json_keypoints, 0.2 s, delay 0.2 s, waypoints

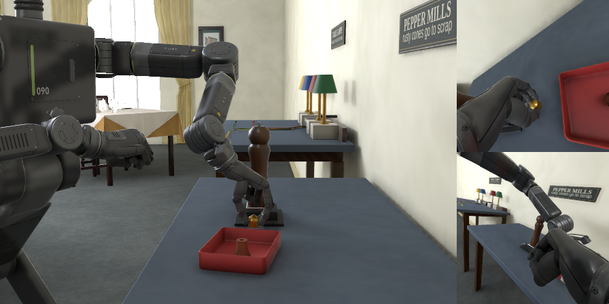R 280 34 165, -9 65 -75, 57 65 50, 0, tips 21 44 80, 17 48 124, 6 43 75, -10 41 66, -22 39 60. L 506 153 39, 0 0 -100, -77 -64 0, 17, tips 15 -32 123, 24 -65 125, 6 -64 124, -10 -43 56, -22 -42 51. Base. Camera 975 -862 355, -46 88 -14, 89 46 -1
{"right": {"points": [291.4, -44.1, 254.9, 274.5, 27.9, 159.8, 285.9, 41.0, 169.8], "thumb": [20.8, 44.1, 80.4], "index": [17.2, 47.8, 124.5], "middle": [5.8, 43.2, 74.7], "ring": [-10.3, 40.6, 66.4], "little": [-22.4, 38.9, 59.5]}, "left": {"points": [505.9, 152.5, 159.4, 491.4, 141.2, 39.4, 519.9, 164.8, 39.4], "thumb": [15.4, -32.3, 123.0], "index": [24.3, -64.9, 125.0], "middle": [5.7, -63.7, 124.1], "ring": [-10.0, -42.9, 55.8], "little": [-21.8, -41.9, 50.7]}, "base": [0.0, 0.0, 0.000]}

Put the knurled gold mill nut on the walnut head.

{"right": {"points": [291.0, -44.1, 255.6, 274.1, 27.8, 160.4, 285.5, 40.8, 170.3], "thumb": [20.7, 44.2, 80.5], "index": [16.4, 47.6, 124.3], "ring": [-10.2, 40.5, 66.9], "little": [-22.4, 38.9, 59.4]}, "left": {"points": [505.8, 152.7, 158.9, 496.9, 146.1, 38.9, 514.1, 160.3, 38.9], "thumb": [17.2, -45.2, 119.1], "index": [22.9, -56.2, 122.7], "middle": [5.5, -58.3, 122.2], "ring": [-10.2, -43.4, 55.6], "little": [-21.3, -41.4, 51.1]}, "base": [-0.1, 0.6, -0.001]}
